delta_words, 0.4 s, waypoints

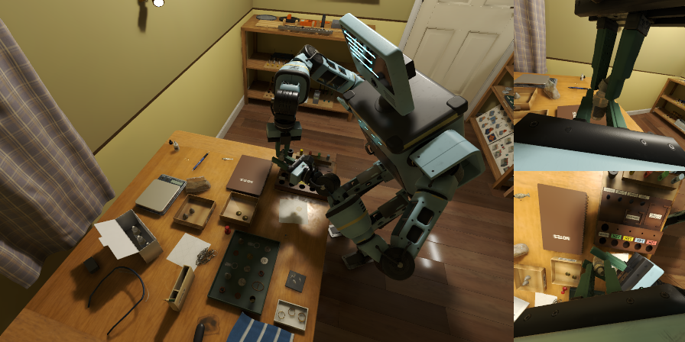R 87 636 696, 0 100 1, 100 0 9, 18. L 75 668 704, -77 1 64, 64 2 77, 22. Base. Camera 843, 0 72 69, 100 0 0

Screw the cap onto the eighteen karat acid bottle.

R up 3 near 1 tipaway 2 ccw 7 tipright 3 close 18 L up 1 away 1 tipaway 0 close 10 B500500500
